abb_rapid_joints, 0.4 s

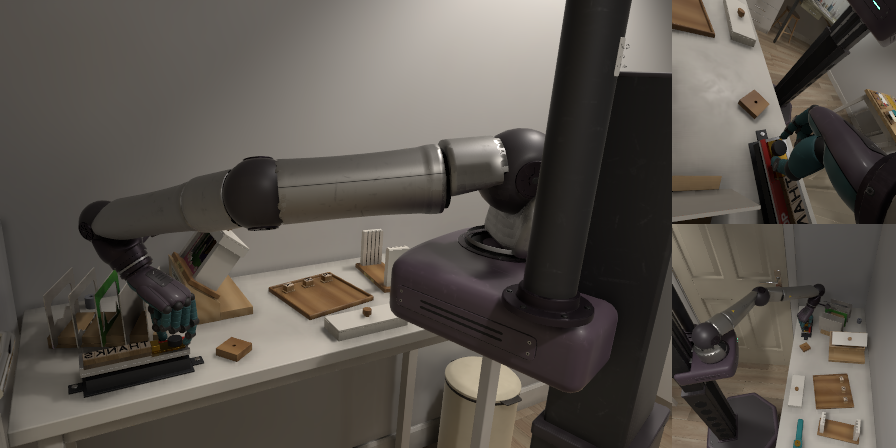R joints -47 97 -69 31 66 109 165, 535 276 63, 0 0 -100, -85 -52 0, 20, tips 15 23 124, 15 70 126, 6 45 65, -10 42 59, -22 40 53. Torso joints 797. Base. Camera -237 653 533, 67 -68 -29, -70 -71 4
MoveAbsJ [-46.6,96.7,-69.1,31.4,65.7,109.0,164.6], vmax, fine, tool0;
g_MoveTo 19.6;
Set_thumb [14.9,23.2,124.4];
Set_index [15.1,70.4,125.7];
Set_middle [6.3,45.3,65.2];
Set_ring [-9.9,41.5,58.6];
Set_little [-21.7,40.2,53.2];
Set_torso [796.8];
Set_base [0.0,0.0,0.0];

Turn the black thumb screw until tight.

MoveAbsJ [-47.4,96.2,-69.4,32.4,64.9,109.1,162.8], vmax, fine, tool0;
g_MoveTo 19.7;
Set_thumb [15.5,23.1,124.4];
Set_index [15.1,70.8,125.7];
Set_middle [6.3,44.8,70.7];
Set_ring [-9.9,41.1,64.5];
Set_little [-21.4,39.0,58.5];
Set_base [0.1,0.0,0.0];
